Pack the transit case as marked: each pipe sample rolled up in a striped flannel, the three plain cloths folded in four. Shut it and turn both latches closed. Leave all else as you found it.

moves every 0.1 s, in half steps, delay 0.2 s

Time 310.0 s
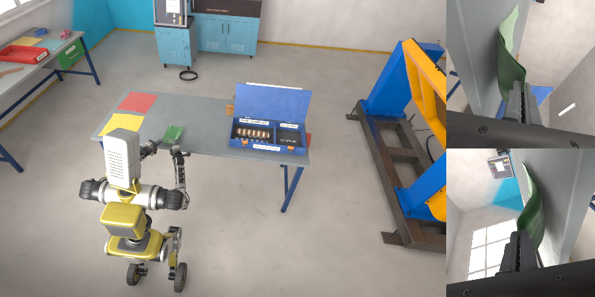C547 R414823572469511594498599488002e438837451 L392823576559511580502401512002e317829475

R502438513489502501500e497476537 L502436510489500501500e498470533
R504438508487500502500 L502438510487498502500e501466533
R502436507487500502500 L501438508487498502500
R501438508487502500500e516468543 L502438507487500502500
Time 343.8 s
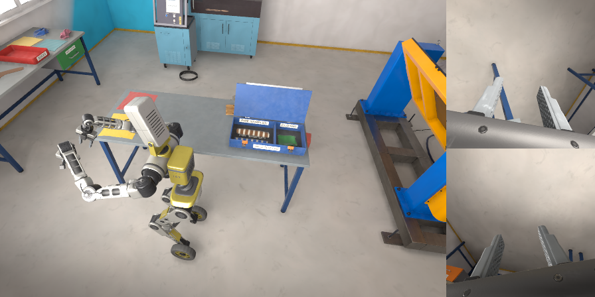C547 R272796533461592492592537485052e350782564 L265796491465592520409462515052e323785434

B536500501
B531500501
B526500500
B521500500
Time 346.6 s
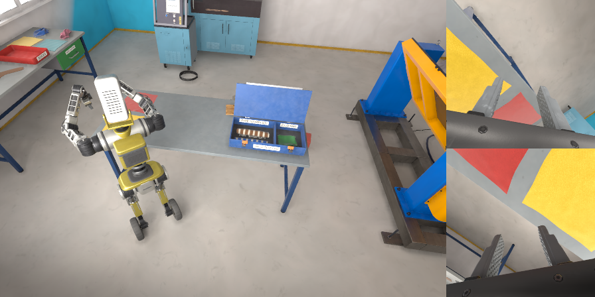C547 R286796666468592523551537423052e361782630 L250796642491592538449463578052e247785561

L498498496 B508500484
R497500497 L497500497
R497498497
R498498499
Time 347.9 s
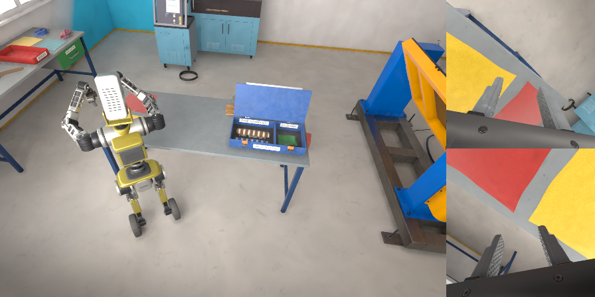C547 R294796672472594522554534423052e365781633 L255796644495593535471465589051e241782565

R514502499498490493500 L506500468491532508500e480476480
R514502499498488490500 L509500468491530508500e481478479
R514502499498488490500 L509502468491530508500e483476480
R513504500498490490500 L509502471491530508500e486478483
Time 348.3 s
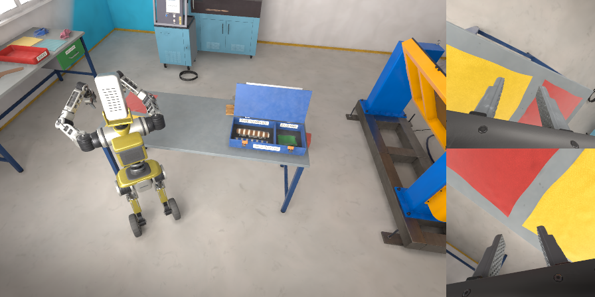C547 R297796672477596518562529427049e366779633 L256796637497595530496470595049e237777560

R511502499498490490500e504486501 L510500472491530508500e484476484
R510502498498490493500 L512500473491530508497e489476485
R511502499498490493500e504494501 L513502475491530508500e493482489
R511504499498490490497e502490501 L513502475491530508500e492484491
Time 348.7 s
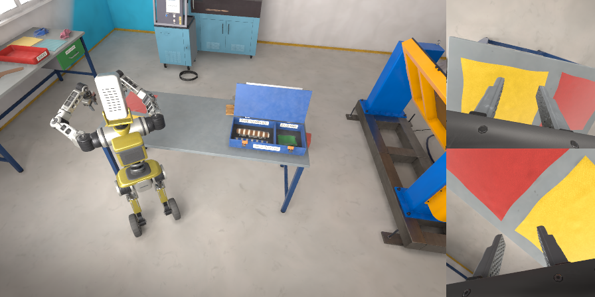C547 R300797671482597515570523432049e366777634 L259796631497597524520477595049e234771556

R510502498498490490500e502484501 L514502478491530508500e495478490
R510500498499490492500e502484501 L517500480492530509500e498474493
R510504498496490492500e500488500 L518500481492530509500e500484497
R507502498496490492500e498486499 L519500484491530508500e503486503
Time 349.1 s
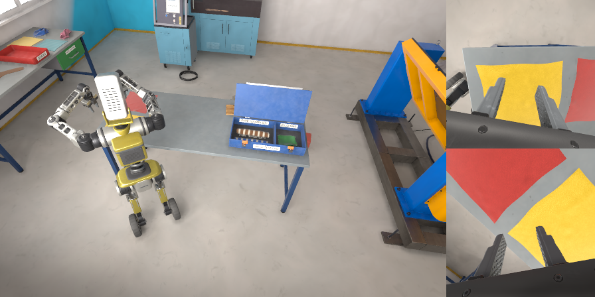C547 R302797671488598512576517438046e366774634 L262797625495598519543485589046e233767555

R505502497498488493500 L522502487493532505500e503486503
R505502497500488494500e502490501 L523504485493532502497e502494501
R504502498498488496500 L523502485494532500500
R504502498497486497497 L524502487494532500500
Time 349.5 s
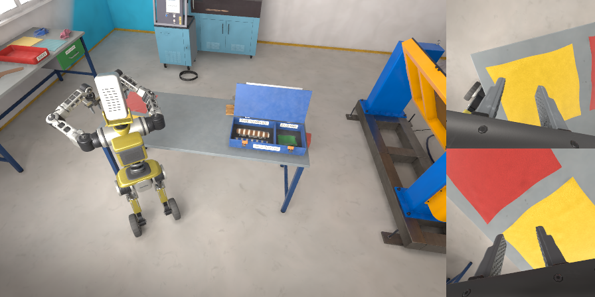C547 R304798670493599510582512444046e366772634 L266797622494599515564492577046e234764555

R504504495497486497500e504490501 L526504488494532500500e502492501
R504502495497488497500 L527506486494532500500e501484498
R503500497497488497500 L526504485497532500500e503490503
R503502497497486497500e503490500 L526504485497532500500e503500505
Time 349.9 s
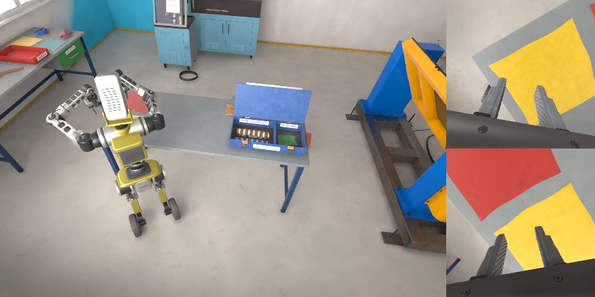C547 R305799670494600507588509452043e367770634 L272798619497599511581496559043e234763556

R502504494498486496500 L529508485494532500500e503502505
R504504495498486496500 L529508485494532500500
R501502496497486497500 L527506486494532500500
R501502496497488497500 L527506486494532500500
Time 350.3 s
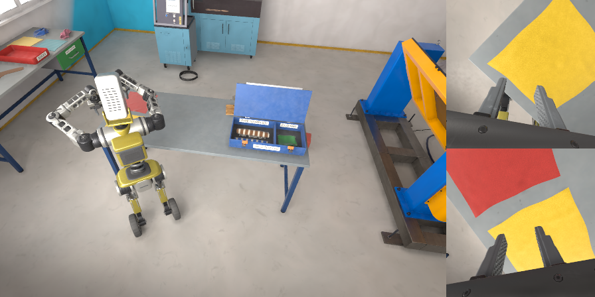C547 R305799669496600505592505462043e367769634 L278799615499600509593498537043e235763557

R501502496497488497500 L530508486494532500500
R501502496497486497497e501492498 L532508487494532500497
R501504496498486499500 L532508487494532500500e509492511
R501502496498488499500 L532508487496532502500e509480508
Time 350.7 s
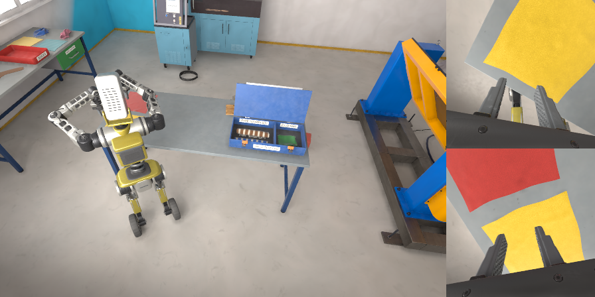C547 R305800668498600502596503471043e367768634 L285801612500600504599499513043e237764560

R500504494497488497500 L532508487497532500500e511490512
R498502493498488496500 L529508488496530499500e511502515
R498502496498492499500 L519506493497518500500e508500509
hold
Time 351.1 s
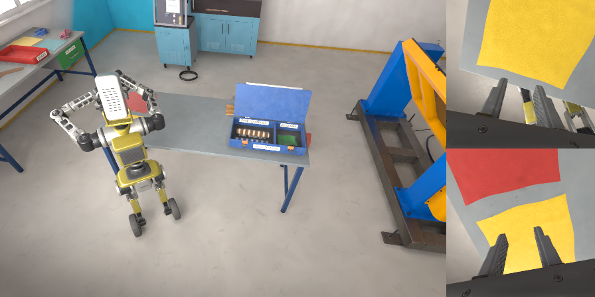C547 R306800667499600500598501481040e366767634 L291802610500600501599500488040e239762562

R502500501500500500500
hold
R498506499 L500506500
R498538493 L503536497
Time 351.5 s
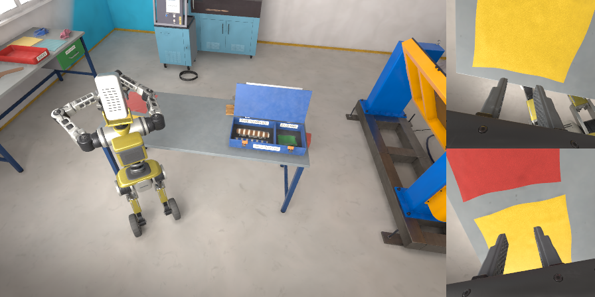C547 R305800666500600500599500483040e366767634 L293803609500600500599500483040e240761562

R496574486 L504568493498500499500
R496590486 L504582493
R496588486 L504584495
R499588489 L504582495
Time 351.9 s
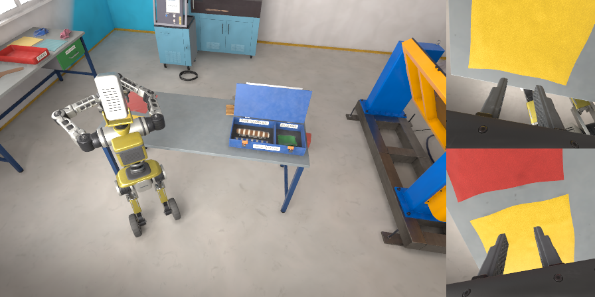C547 R305811664500600500599500483040e368776635 L294813608500600500599500483040e238768562

R499590492 L503582497
R498588496 L501582498
R498582499 L501578498
R500550500 L501548498
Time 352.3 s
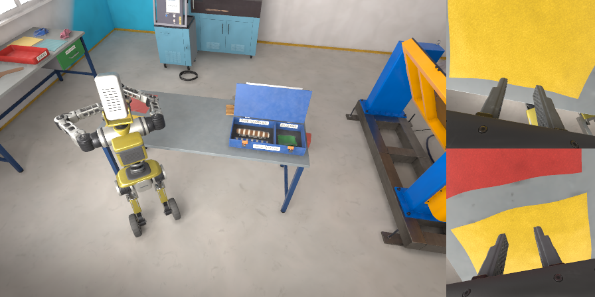C547 R304831662500600500599500483040e370786634 L294832607500600500599500483040e238777562

R500516500
hold
hold
R498508499 L499508502
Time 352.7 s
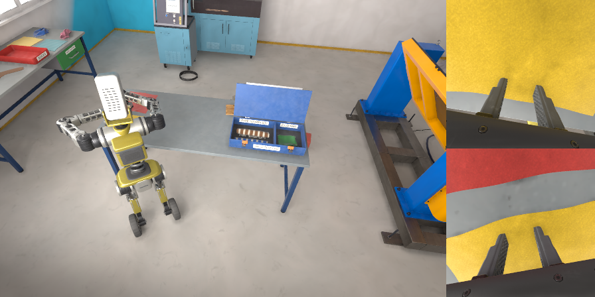C547 R304840662500600500599500483040e370789633 L295840607500600500599500483040e239780562

R500516497 L499516502
R500512497 L499512502
hold
L502500501
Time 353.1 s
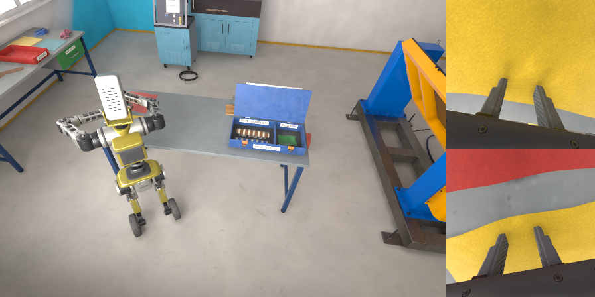C547 R304842662500600500599500483040e370790633 L294842607500600500599500483040e239781562

hold
hold
hold
L498502499
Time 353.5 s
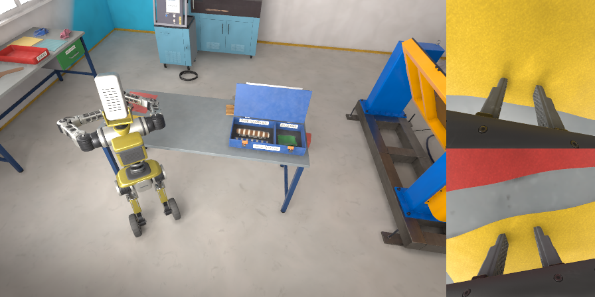C547 R304842662500600500599500483040e370790633 L295842607500600500599500483040e239781562

R500502500
R500504500 L500504500
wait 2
R500504500498500499500 L500504500
R500504500498500499490 L500504500500502500490
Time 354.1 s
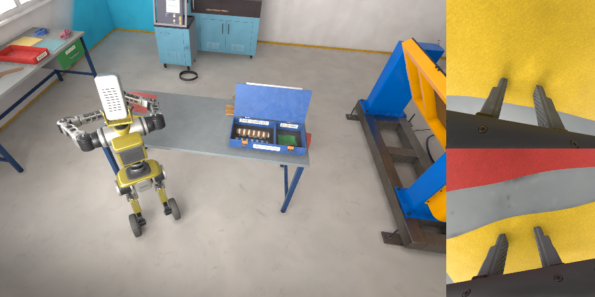C547 R304843662500600500599500483040e370790633 L294843607500600500599500483040e239782562

R500504500500500500490 L500504500500502500490
R500506500500500500504 L501504498500500500500
L501504498500500500503
R500504500498500499490 L500504500500500500495
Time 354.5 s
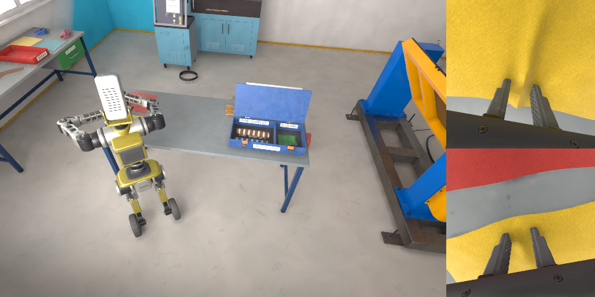C547 R304843662500600500599500483030e370790633 L294843607500600500598500483030e239782562

R502504501498500499490
hold
R502506501501500498503
R500506500501500498494 L500504500500500500492
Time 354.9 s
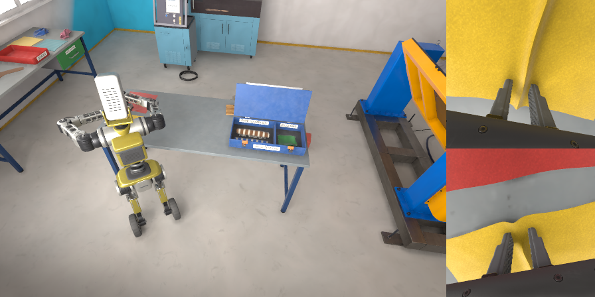C547 R304843662500600500599500483024e370790633 L294843607500600500599500483025e239782562

R500506500500500500490
L500504500500500500503
R503504500498500499503
R502506501498500499495 L500504500499500502490
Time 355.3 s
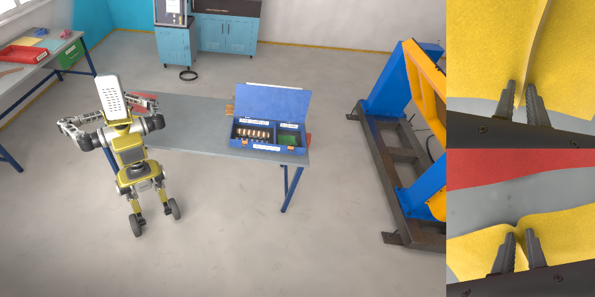C547 R304843662500600500599500483017e370790633 L295843607500600500599500483018e239782562

L498504499499500502490
hold
L497504500500500500503
R502506501500500500495 L500506500500500500497
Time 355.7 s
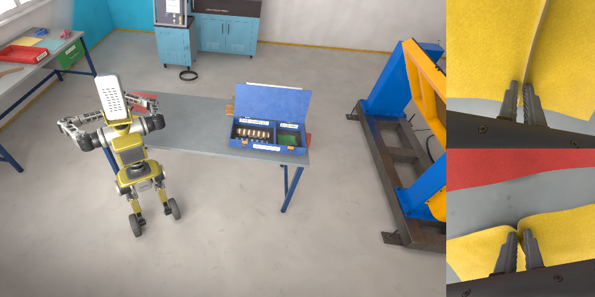C547 R304843662500600500599500483012e370790633 L295843607499600500599501483010e239782562

hold
R503506500500500500504 L498506499
L498506499498500499504
R500506500498500499495 L498506499498500499495
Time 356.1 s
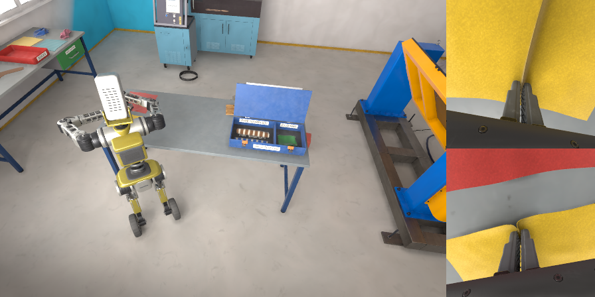C547 R304843662500600500599500483005e370790633 L295843607500600500599500483004e239782562

hold
hold
hold
hold
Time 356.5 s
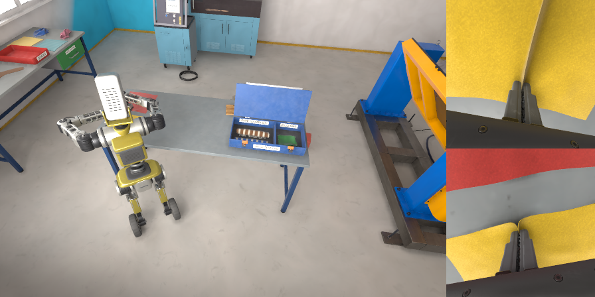C547 R304843662500600500599500483002e370790633 L295843607500600500599500483002e239782562

R502508501
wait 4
R502484501 L498482499
R502462501 L498458499
R500446500 L500446500
R500446500 L501448498
R500448503 L500448500
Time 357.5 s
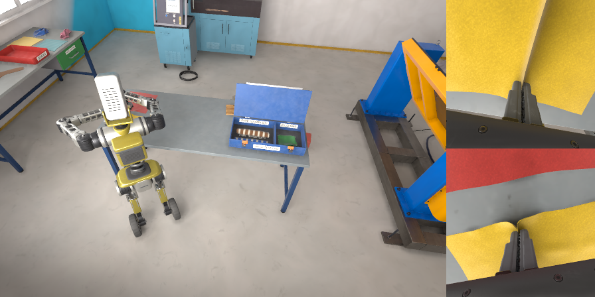C547 R304837662500600499599500483002e370787634 L294837607500600500599500483002e238778562

R500448500 L500450500
R500448500 L501448498499498502500
R501448498503500500500 L503448497
R508446496 L507444495500500500500
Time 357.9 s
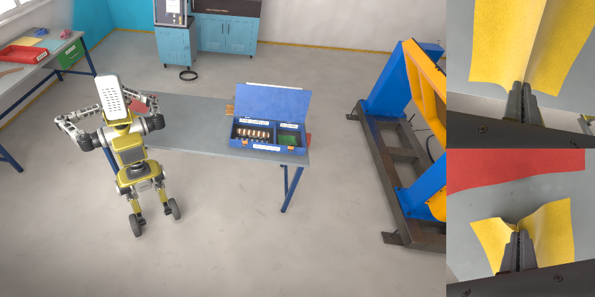C547 R304825662500600499599500483002e370781635 L295825607500600500599500483002e238772562

R514442493500500500500 L512442492
R519446490e518462510 L517446489
R520454488e525460511 L522456487
R522468487e529468509 L524470487e505488507
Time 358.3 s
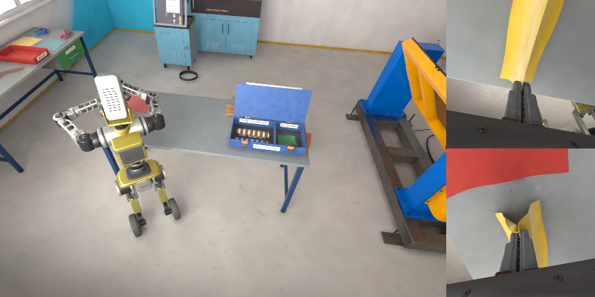C547 R306813661500600500599500483002e372774636 L297813606500600500599500484002e240766563

R523482485e532476509 L526482485e511484509
R527490484e539480507 L525490482
R531494482e542480506 L528492482
R532494480e539482507 L532494480
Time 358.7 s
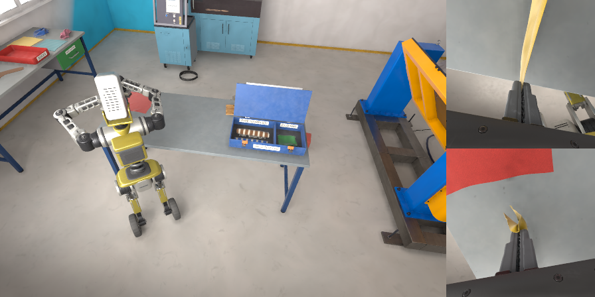C547 R311807657500600500599500483002e380768638 L302807603500600500599500484002e242763565

R535496477e543486505 L537496478
R540500474e543500505 L540498474
R542498475e544506503 L542498472
R544494472e550494500 L546496471
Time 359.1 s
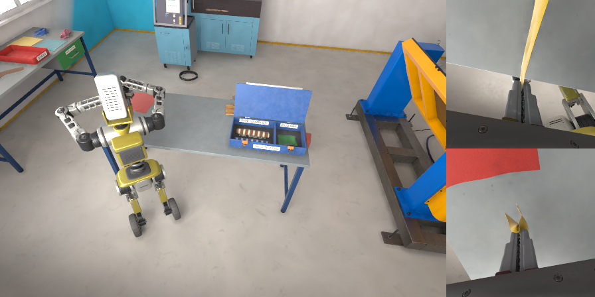C547 R319806653500600501599500483002e389766639 L309806598499600500599500483002e245761569

R549496470e554482498 L550498469
R551496467e555488497 L551498467
R554498464e555494494 L552498466
R557500464 L557500464
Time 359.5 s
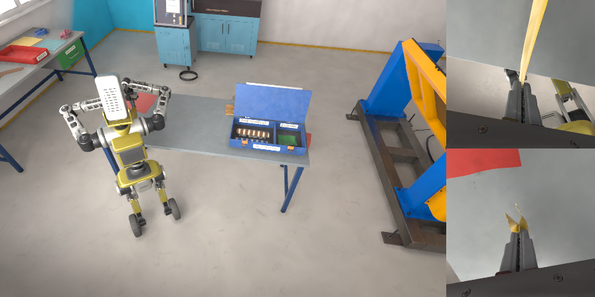C547 R329805646500600501599500483002e401764639 L320805591500600500599500484002e252759574

R555498466 L555500466
R534498479 L534500479
R511500493 L511500493
hold
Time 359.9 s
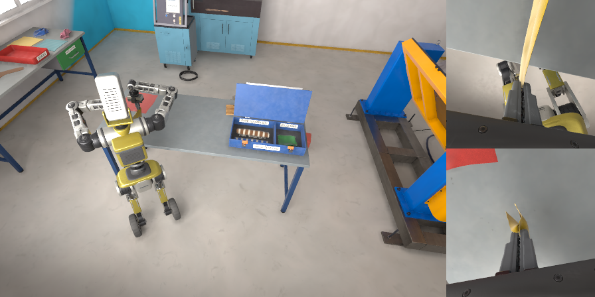C547 R341804639500600501599500483002e412764637 L332805584499600500599501483002e260757578

hold
hold
hold
hold
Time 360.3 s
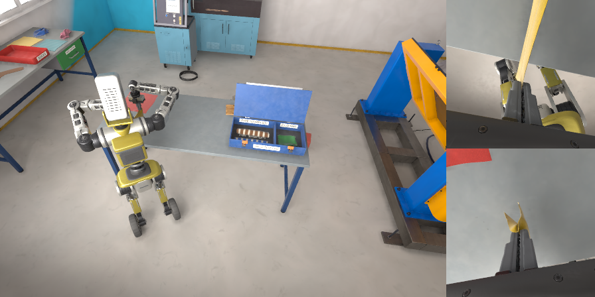C547 R341805638500600500599500483002e412764637 L332805584500600500599500483002e261757578

hold
hold
hold
hold
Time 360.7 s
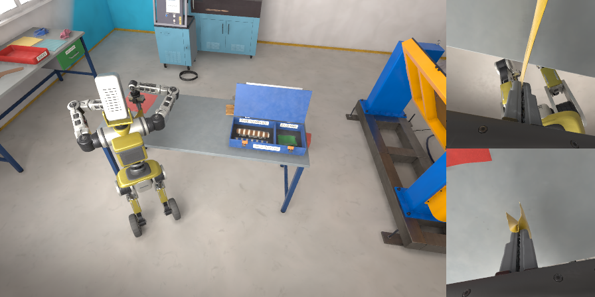C547 R341805638500600500599500483002e412764637 L332805584500600500599500483002e260757578

hold
hold
hold
hold
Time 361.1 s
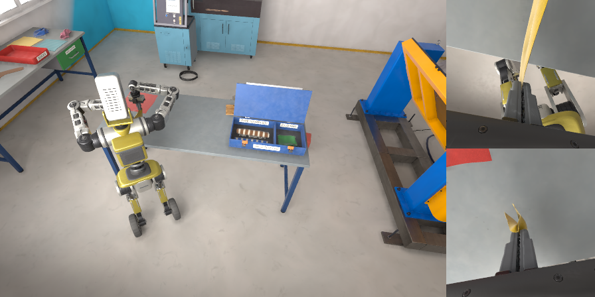C547 R341805638500600500599500483002e412764637 L332805584500600500599500483002e260757578

hold
hold
hold
hold
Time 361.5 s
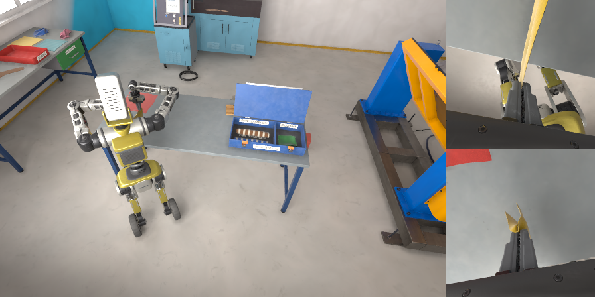C547 R341805638500600500599500483002e412764637 L332805584500600500599500483002e260757578

hold
hold
hold
hold
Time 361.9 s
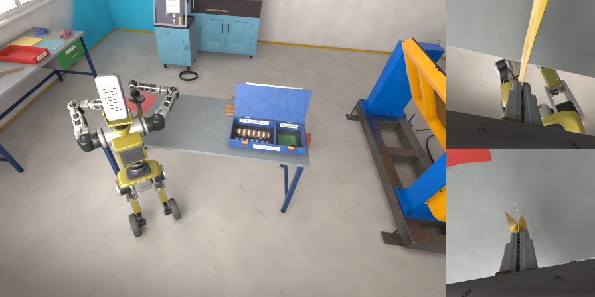C547 R341805638500600500599500483002e412764637 L332805584500600500599500483002e260757578

hold
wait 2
R486514504 L486514501
R471528507 L471528504
R464534506500500497500 L462532505498502496500
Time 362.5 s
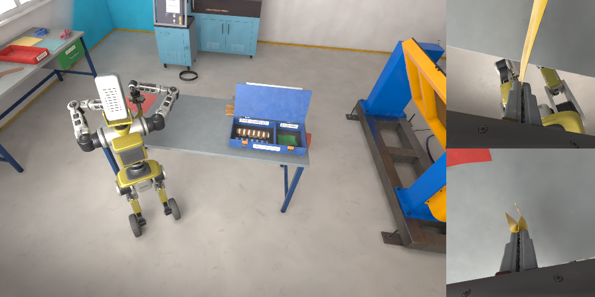C547 R340806639500600500599500483002e411765637 L331806584500600500599500483002e259758578

R464532506500500494500 L462530505498500493500
R465530507498500493500 L464530506498500493500
R465528507499500492500 L465530507499500492500
R466530506499500492500 L468530504498500490500
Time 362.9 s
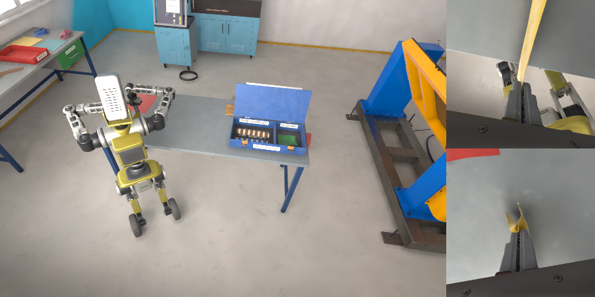C547 R332813640504600499598496483002e401767639 L323813585504600499598496483002e250764573

R466532506499500492500 L466532503498500490500
R469534505499500489500 L468532504499500489500
R471534507499500489500 L469534505499500489500
R469534505499500489500 L471534504498500490500
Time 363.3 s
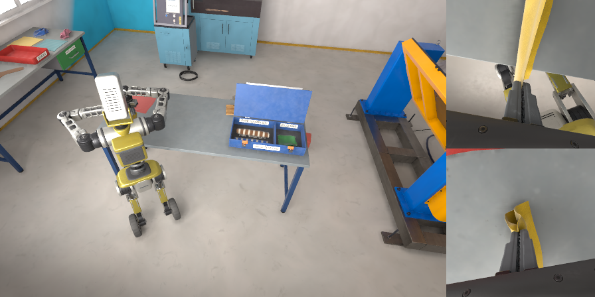C547 R325820641512599498598488483002e390769639 L315820586512599498598488483002e241772565

R469534505499500489500 L471534504496500489500
R469532505499500489500 L469534505498500487500
R471532507499500489500 L466532506499500489500
R469532505499500489500 L468532504499500489500
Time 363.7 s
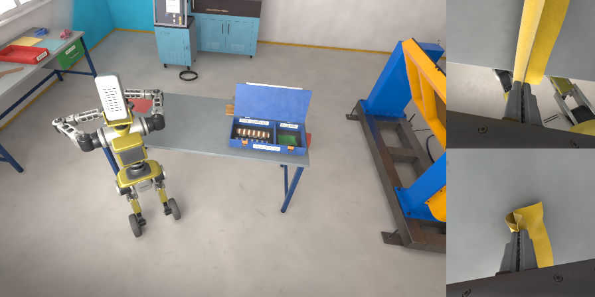C547 R318827642521598496596479483002e378772638 L309827588521598496596479483002e234779556

R468532507501498490500 L469532505498500487500
R468532507501498490500 L469532505496500489500
R468532507498500490500 L466530506498500490500
R465530507499500492500 L465528504499500492500
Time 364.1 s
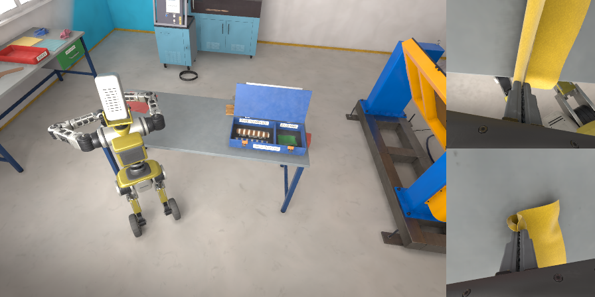C547 R311835644529596495594471484002e366776633 L302835589529596494594470484002e229784547

R465524507501500493500 L465526504500500494500
R479514503 L479516503500500497500
hold
hold
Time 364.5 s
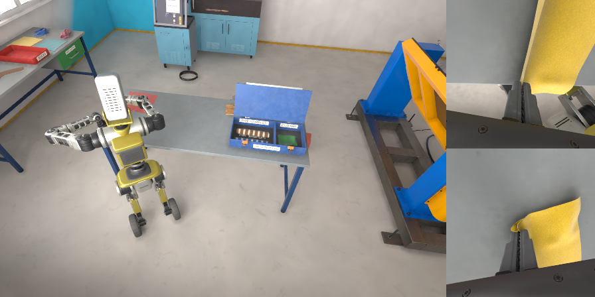C547 R304840645534594494592465484002e354779627 L295840590534594494593466484002e227786541

hold
R499500502
R499500502500500500526 L500500500498500499526
R500500500
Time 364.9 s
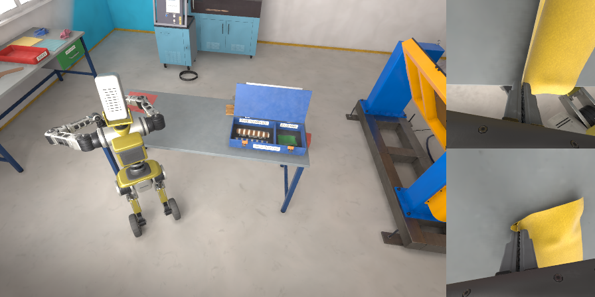C547 R304840645534594494593466484002e354779627 L295840590533594494593466484002e227786541

L500500500500500500500
hold
hold
hold
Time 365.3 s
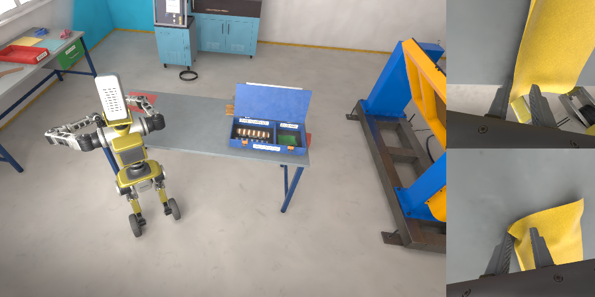C547 R304840645534594494593466484028e354779627 L295840590534594494593466484028e227786541

hold
hold
R489464501499500504500 L489468501500500503500
R479428503501500508504 L479438503502500507504
R487416502502500513500 L485426503502498513500e495452506
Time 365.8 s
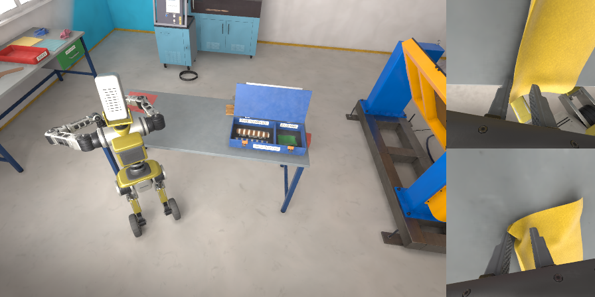C547 R303837645533594494593467484028e354777627 L294837590533594494593467484028e227785540

R505422504503500518505 L495428503503498515504
R523424507502500520500 L506430505504500519500
R536424507503500518504 L516430503503502521504
R553426508503502518500e593450529 L525428505503500521500
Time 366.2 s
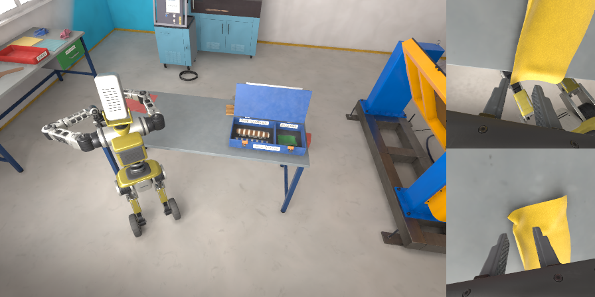C547 R304819646521598496596479484036e363768632 L292821591522598497596478484036e227775544

R563434506503502518500e600456524 L532434506502500520500
R543460502501500511500e563476512 L521460502501500511500
R513488500 L507488501500500503500
hold
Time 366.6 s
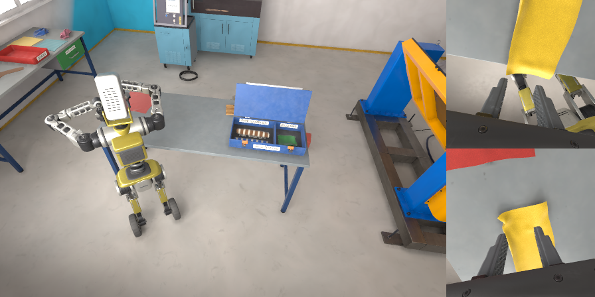C547 R315805647508600499598492483040e381759637 L298808592508600499598491483040e233765554

hold
hold
hold
B500500499
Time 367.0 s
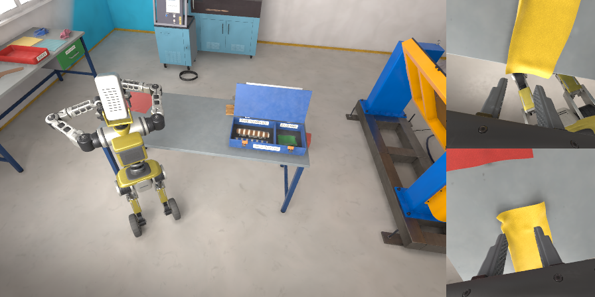C547 R315806647508600498598491483040e381759637 L298808592509600499598491483040e233765554

B499500494
B498500487
B498500479
R503500500 B498500473
B497500466
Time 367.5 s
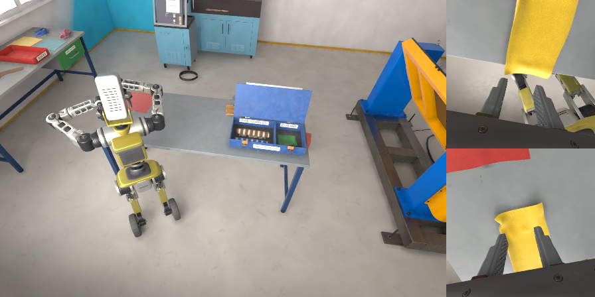C547 R318806648509600498598491481040e385759635 L300808592509600498598491481040e234765558

B496500460
B496500454
L502500501 B495500448
B494501443
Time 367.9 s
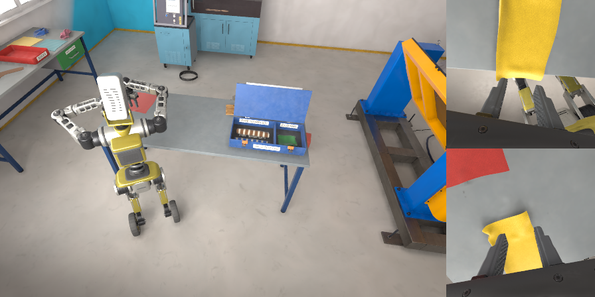C547 R333806649508600497595491470040e399759629 L308808597509600497595491470040e239765570

B494501438
B494500434
R502500501 B494500430
B493500426
